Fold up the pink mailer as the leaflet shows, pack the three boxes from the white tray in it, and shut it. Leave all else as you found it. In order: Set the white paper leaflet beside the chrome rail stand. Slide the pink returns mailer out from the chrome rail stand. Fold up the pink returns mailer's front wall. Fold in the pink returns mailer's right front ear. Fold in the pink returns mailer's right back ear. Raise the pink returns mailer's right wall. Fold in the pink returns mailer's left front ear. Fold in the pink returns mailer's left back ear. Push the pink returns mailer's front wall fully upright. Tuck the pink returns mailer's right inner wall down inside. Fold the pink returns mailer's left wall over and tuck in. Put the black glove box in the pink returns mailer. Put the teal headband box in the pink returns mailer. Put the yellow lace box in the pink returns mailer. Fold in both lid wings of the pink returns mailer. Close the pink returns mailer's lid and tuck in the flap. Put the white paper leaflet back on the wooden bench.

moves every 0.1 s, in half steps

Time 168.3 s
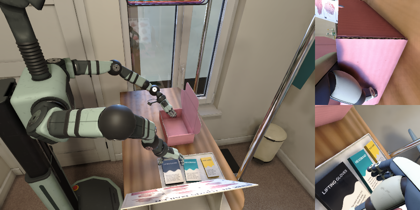C537 R518681380500600500599500516081t513490603i518589604m503590605r489590602e474576334 L527694478557582507472512595003t506469604i514455603m503452604r490450602e437617494

R509508495
hold
R494498500 Lt504480492i503509496m500505497r500506498
Lt504482493i503508497m500505498
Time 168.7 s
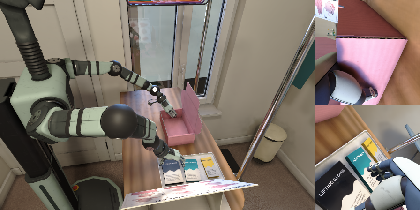C537 R518681379500600500599500514081t513490603i518589604m503590605r489590602e475577336 L527694478557582507471512595003t506470604i515455603m503452604r490450602e437618494

hold
L496498501i500506498
R496498501 L493498501t503480492
Lt504477490i499508496m501507497
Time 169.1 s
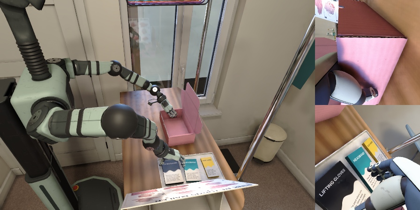C537 R518681380500600500599500515081t513490603i518589604m503590605r489590602e475577336 L527694478557582507471512595004t506470604i518454604m503452604r490450602e437617494

Lt504475488i499510495m501508496r500507497
Lt505473488i499511495
Lt503480492i499507497m500506497r501506498
Rt500499500i500502500 Lt503482493i499506498m500505498
Rt500494498i500507497m500504498r500501499
Rt499487494i500513493m500511494r500507496
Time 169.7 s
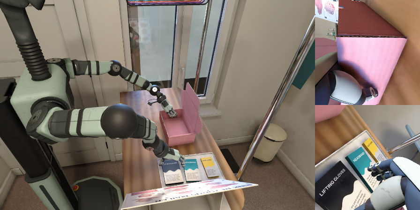C537 R518681380500600500599500515081t513487602i518592603m503591604r489591602e475577336 L527694478557582507471512595004t506470604i517454604m503452604r490450603e437617494

Rt500482488i500518488m500516490r500511493
Rt499485488i500516488m500516488r500518488
hold
Rt498496496i500506494m500506495r500509493
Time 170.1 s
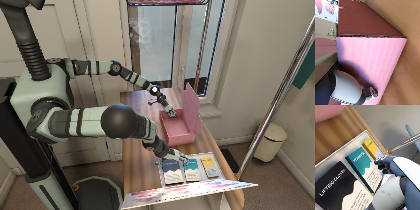C537 R518681380500600500599500515081t512470590i518609592m503608592r489608590e475577336 L527694478557582507471512595004t506470604i517454604m503452604r490450603e437617494

Rt501498498i500502497m500503498r500504496
hold
R499502498t501503502i500493505m500496503r500495504 Lt504479492i500509496m500506497r500506497
R502508496t500506506i500490508m500492506r500491507 Lt504476489i499510495m500507496r500507497
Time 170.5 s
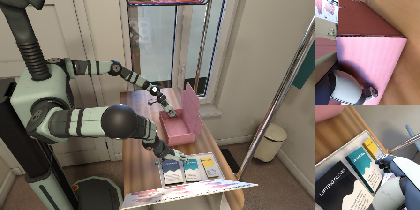C537 R518681379500600500599500515081t513470590i518607593m503608593r489608590e475577336 L527694478557582507471512595004t506470604i518455604m503452604r490450602e437617494

R503514492t500510508i500488509m500490508r500489509 Lt505473488i499511495m501508496
R503516492t500510507i500488508m500489508r500489508 Lt504476490i499509496m501507497r500506498
R503518495t500508505i500492505m500489508r500489507 Lt504480492i500507497m501505497r501505498
R502518496t500505503i500493504m500494504r500494503 Lt504482493i500506497m500505498
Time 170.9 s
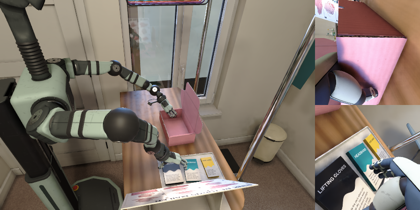C537 R520685378500600500599500515081t513481599i518594602m503596603r489595600e476580336 L527694478557582507471512595004t506470604i517455604m504452604r489450602e437617494

R500518497t500505503i500495503m500494503r500495503
R500518497t500506503m500496502
R500518497t500503502i500497501m500498500
R499518498t500505501i500494502m500495501
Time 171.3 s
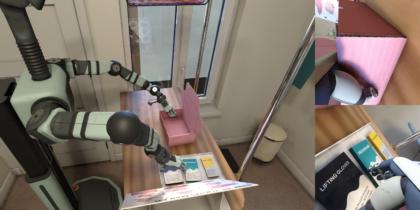C537 R520690377500600500599500515081t513486602i518588605m503591604r489591602e477583336 L527694478557582507471512595004t507470604i517454604m504452604r490450602e437617494

R499518498t500502501i500501499m500499500 Lt503480492i500507497m500506497
R497518500t500502501 Lt503482493m500505497
R498514501
R500508503 Li499506498
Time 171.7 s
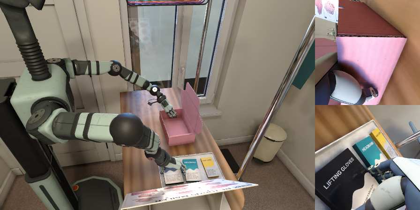C537 R520693377500600500599500514081t512488603i517586605m503590605r489591602e479586337 L527694478557582507471512595004t507470604i518454604m504452604r490450602e437617494

R501506502i500504498
R501510502i500505498
R500510500i500498500m500497500r500495500 Lt504480493i500507497m500506498
Ri501500500m500494501r500494500 Lt503482493m500505498
